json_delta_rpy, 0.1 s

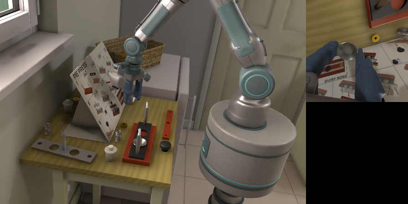R 520 -63 86, 5 5 -100, 54 84 7, 50. Base. Camera 348 1070 710, 5 -88 -47, -99 -11 11

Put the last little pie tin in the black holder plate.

{"arm": {"position": {"x": -0.1, "y": 27.6, "z": 3.2}, "rotation": {"roll": -0.2, "pitch": 0.0, "yaw": -0.6}, "grip": 0.53}}
